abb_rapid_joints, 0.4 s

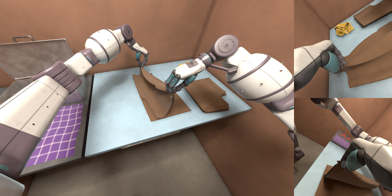R joints 77 51 -42 113 116 -79 -51, 564 -113 1058, -7 28 -96, -25 92 29, 0, tips 19 54 151, 25 71 154, 6 67 153. L joints 101 23 -64 58 85 -72 -33, 935 84 982, -3 7 -100, -47 88 8, 0, tips 17 -59 149, 29 -65 153, 5 -70 155. Torso joints 452. Base. Head 3 49. Camera 208 3 1406, 66 3 -75, 5 -100 0
T_ROB_R: MoveAbsJ [77.4,50.6,-42.4,113.4,116.4,-78.8,-50.9], vmax, fine, tool0;
T_ROB_R: g_MoveTo 0.0;
T_ROB_R: Set_thumb [19.1,54.0,150.8];
T_ROB_R: Set_index [25.4,70.7,154.0];
T_ROB_R: Set_middle [5.9,67.5,153.0];
T_ROB_L: MoveAbsJ [101.1,23.2,-63.8,58.2,84.6,-71.5,-33.4], vmax, fine, tool0;
T_ROB_L: g_MoveTo 0.0;
T_ROB_L: Set_thumb [17.3,-58.6,148.9];
T_ROB_L: Set_index [28.7,-64.9,153.0];
T_ROB_L: Set_middle [5.4,-69.9,154.7];
Set_torso [452.1];
Set_base [0.0,0.0,0.0];
Set_head [2.8,48.8];

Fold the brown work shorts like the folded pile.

T_ROB_R: MoveAbsJ [83.0,46.0,-44.7,117.4,111.7,-78.4,-40.3], vmax, fine, tool0;
T_ROB_R: Set_thumb [25.7,84.9,135.5];
T_ROB_R: Set_index [28.9,46.3,143.1];
T_ROB_R: Set_middle [6.8,57.5,147.8];
T_ROB_L: MoveAbsJ [100.3,27.0,-61.7,62.1,85.8,-72.0,-33.8], vmax, fine, tool0;
T_ROB_L: Set_thumb [26.2,-84.4,135.4];
T_ROB_L: Set_index [29.0,-44.8,143.0];
T_ROB_L: Set_middle [6.8,-56.3,148.1];
Set_base [0.1,0.0,0.0];
